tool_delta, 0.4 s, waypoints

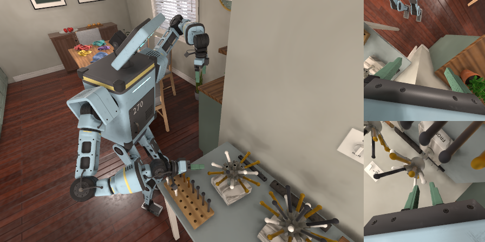R 45 756 553, 93 30 22, -37 82 43, 27. L 86 525 1057, 0 100 0, 39 0 92, 110. Base. Camera 1742, -4 64 77, 100 6 0

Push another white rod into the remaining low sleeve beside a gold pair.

R546521422465505536497 L500500500
